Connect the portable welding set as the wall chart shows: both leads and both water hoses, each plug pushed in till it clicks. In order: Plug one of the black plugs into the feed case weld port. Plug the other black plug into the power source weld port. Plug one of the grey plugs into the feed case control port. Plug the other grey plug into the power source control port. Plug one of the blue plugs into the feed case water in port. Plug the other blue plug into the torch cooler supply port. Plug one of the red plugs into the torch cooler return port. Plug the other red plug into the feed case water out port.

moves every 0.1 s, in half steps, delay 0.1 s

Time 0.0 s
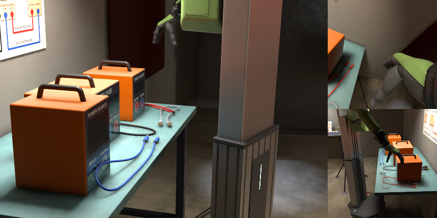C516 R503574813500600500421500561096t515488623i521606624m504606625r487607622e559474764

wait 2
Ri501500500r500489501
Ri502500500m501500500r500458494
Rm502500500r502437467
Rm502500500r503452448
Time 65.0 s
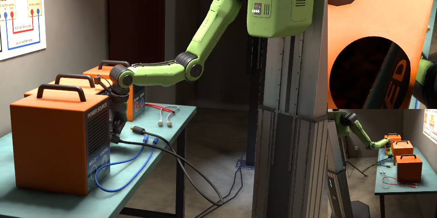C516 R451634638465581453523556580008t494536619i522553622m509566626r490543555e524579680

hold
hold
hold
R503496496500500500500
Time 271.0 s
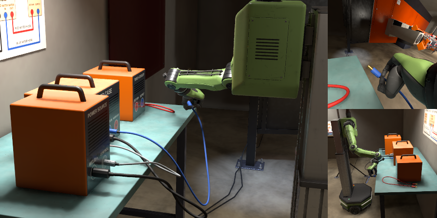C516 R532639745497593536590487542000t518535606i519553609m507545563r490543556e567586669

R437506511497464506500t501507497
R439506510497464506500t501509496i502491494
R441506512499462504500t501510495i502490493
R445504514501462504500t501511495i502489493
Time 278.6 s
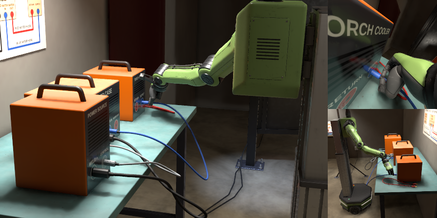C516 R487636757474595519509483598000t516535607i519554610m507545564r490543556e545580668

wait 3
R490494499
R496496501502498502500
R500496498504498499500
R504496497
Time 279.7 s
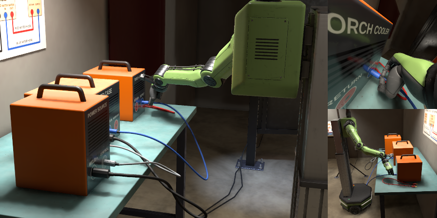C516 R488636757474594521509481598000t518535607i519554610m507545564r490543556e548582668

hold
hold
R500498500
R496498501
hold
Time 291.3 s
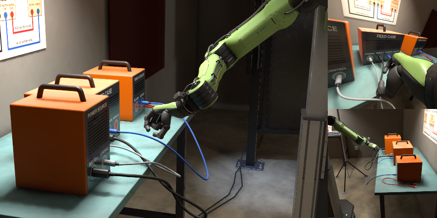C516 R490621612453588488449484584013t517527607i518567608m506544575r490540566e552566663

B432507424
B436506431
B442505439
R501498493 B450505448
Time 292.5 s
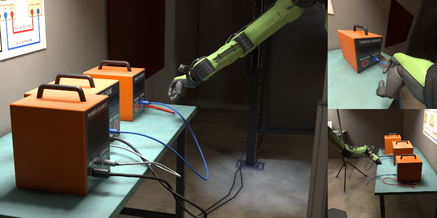C516 R508620718452587505483484597013t517527607i518567608m506544575r490540566e583566743

R499502503 B542499431
B548498424
R499502498 B552497417
B554496414
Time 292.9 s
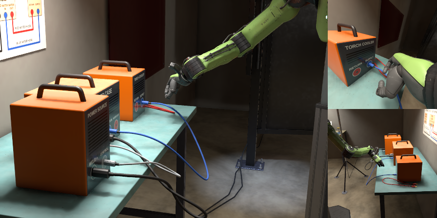C516 R503621733453587514499484599013t517527607i518567608m506544575r490540566e582566745

B554496414
R500500503 B552496418
B548496424
B543496433
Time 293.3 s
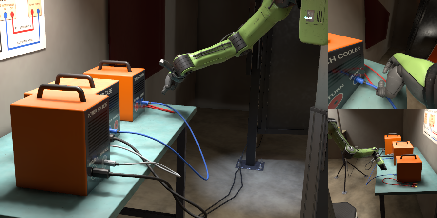C516 R502621755458587524522484596013t517527607i518567608m506544575r490540566e582566749

B536497445
B527498460
R502498501 B517498475
R503496499
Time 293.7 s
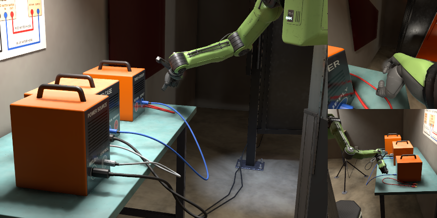C516 R504621770462587530537484592013t517527607i518567608m506544575r490540566e582566752

R501496498
hold
hold
hold
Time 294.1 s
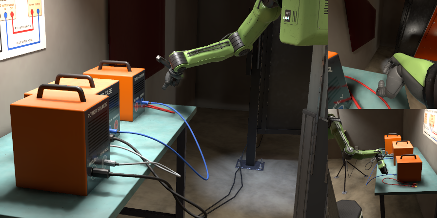C516 R505621772462587531539485591013t517527607i518567608m506544575r490540566e582567752

hold
hold
hold
R495514506498502499500 B500500500
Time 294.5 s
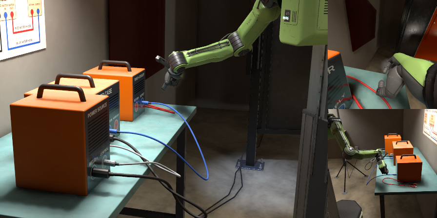C516 R504621772462587531538484591013t517527607i518567608m506544575r490540566e582567752

R489532513494504499500
R485550517490506497500
R484558519490506497500
R486562515487506498500
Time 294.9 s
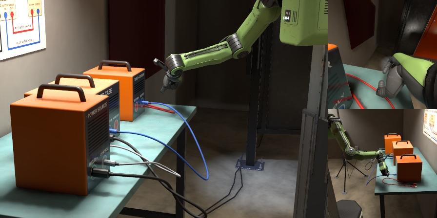C516 R503627774464589528541488591013t517527607i518567608m506544575r490540566e580569749

R487564512487504498500
R491564509487504498500
R494564504487502498500
R496552500490502497500
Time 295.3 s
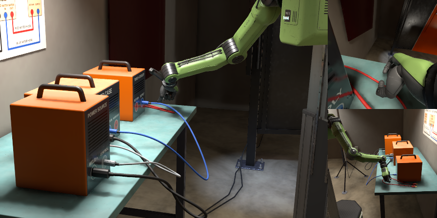C516 R500641777467592521544495590013t517527607i518567608m506544575r490540566e575574742

R496536498492500498500
R498518499
hold
hold
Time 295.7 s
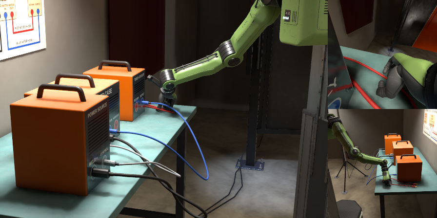C516 R499649776468593516544500590013t517527606i518567608m506544575r490540566e571575737

hold
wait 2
R501500503
hold
hold
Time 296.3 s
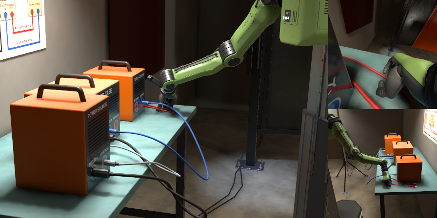C516 R499649777468593516544500590013t517527606i518567608m506544575r490540566e571575737

hold
Rt500505500i500495500
hold
Ri500495500
Rt500502500i501495500
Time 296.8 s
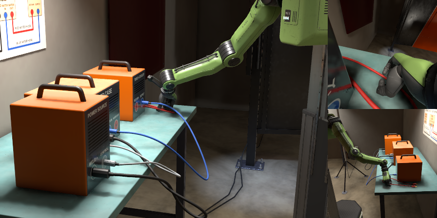C516 R499649777468593516544500590006t518531606i518562608m506544575r490540566e571575737

Ri501495500
Rt500502500i501495500
Rt500503500i500495500
Rt500504500i500495500
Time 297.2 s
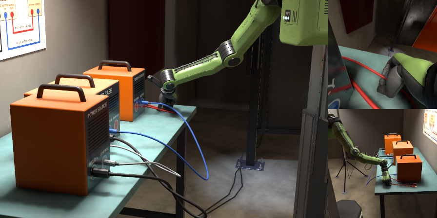C516 R499649777468593516544500590001t518534606i519556608m506544575r490540566e571575737

Ri501495499
Rt500504500i501494499
Rt500500499i500499499
Rt500503498i500496497m500500499r500500499
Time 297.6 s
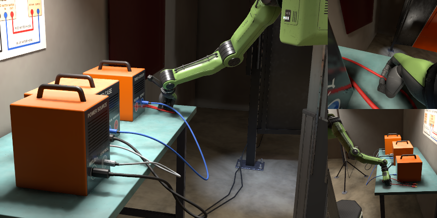C516 R499649777468593516544500590000t517535607i519554609m506544574r490540566e571575737

Rt501507496i502492495m500500497r500500497
Rt501511495i502489494
Rm500500497r500500497
Rt501507497i500493496m500500497r500500497
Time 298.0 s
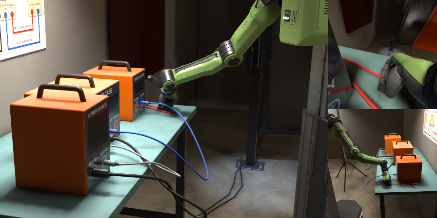C516 R499649777468593516544500590000t518535606i521553608m506544572r490540563e571575737

Rt500505498i499495497m500500497r500500497
Rm500500497r500500497
Rm500500497r500501497
Rm500500497
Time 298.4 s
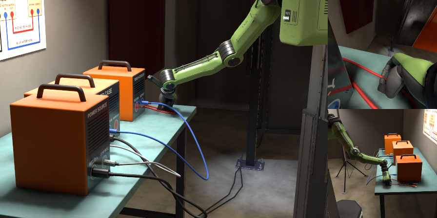C516 R499649777468593516544500590000t517535606i519553608m506544568r490540559e571575737

R502502501m500500497r500501498
R502504501m500500497r500501498
Ri501494496m500501498
Rt501507497i502493496r500501499
Rt501508496i502492495m500501499
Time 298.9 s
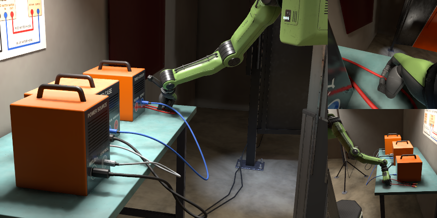C516 R499649777468593516544500590000t517535606i519553608m507544564r490542556e571575737

Rt501509496i501491495
Rt501510495
hold
hold
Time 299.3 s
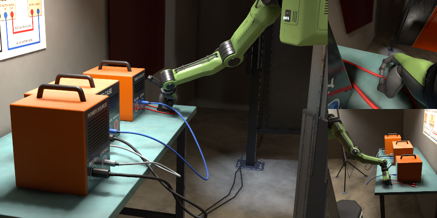C516 R499649777468593516544500590000t519535606i525551608m507545563r490543556e571575737

hold
hold
Rt500512494i496491494
R500500500t501518490i497487490m500500501
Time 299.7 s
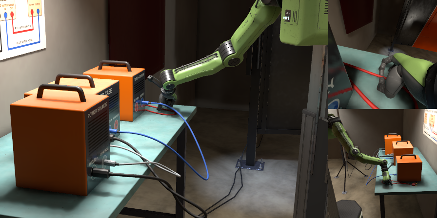C516 R499649777468593516544500590000t519535606i525551608m507545563r490543556e571575737

Rt501519489i499484488
hold
Rm500500499
hold
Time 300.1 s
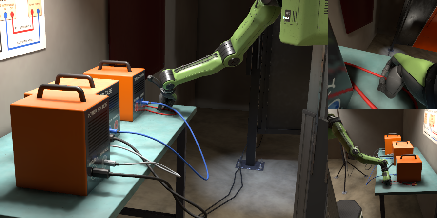C516 R499649777468593516544500590000t518536606i519553608m506545563r490543556e571575737

R503502499500502500500
R514500498503504499500
R530500499504504500500
R543498499507504499500
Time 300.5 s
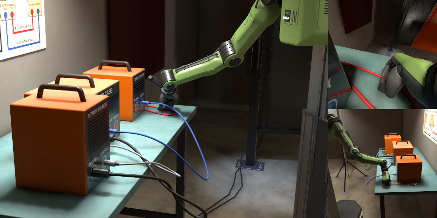C516 R501649777468593517546499589000t518536606i519553608m507545562r490543556e572576737

R552498499506504501500i504483487
R556500499508504502500t502517490i503484488r500501500
R558500500507502504500t502513493i503487492r500501499
R556500499505502503500t501509496i502491495m500500499
